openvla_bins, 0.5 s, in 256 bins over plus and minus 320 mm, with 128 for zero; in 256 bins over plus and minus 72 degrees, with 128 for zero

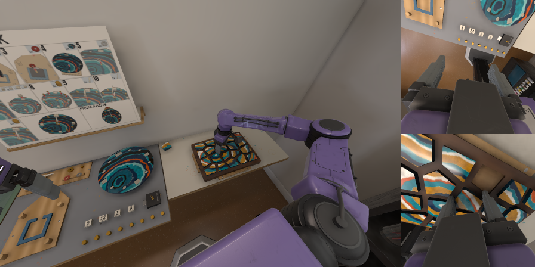R 114 76 744, 0 69 72, 60 -58 55, 58. L -388 152 294, 0 69 72, 90 -31 30, 94. Base. Camera 629, 0 -69 -72

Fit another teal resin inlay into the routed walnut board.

128 128 128 128 128 128 198 128 128 128 128 128 128 255 128 128 128
